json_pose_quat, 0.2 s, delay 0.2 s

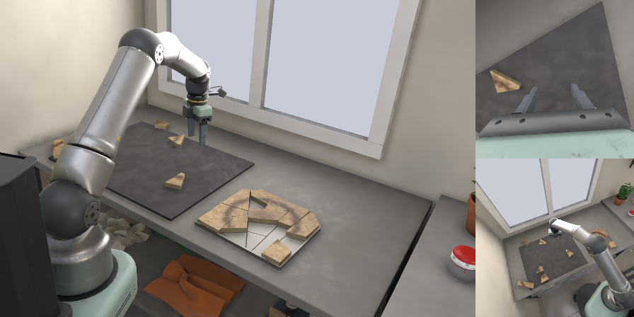R 668 -58 91, 0 0 -100, -69 -73 0, 65. Base. Camera -553 -440 685, 87 17 -46, 22 -97 6
{"arm": {"position": [0.668, -0.058, 0.091], "rotation": [0.001, 0.929, -0.370, -0.001], "gripper": 0.065}, "base": [0.000, 0.000, 0.000]}

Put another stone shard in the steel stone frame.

{"arm": {"position": [0.729, 0.014, 0.088], "rotation": [-0.002, 0.920, -0.392, -0.002]}}
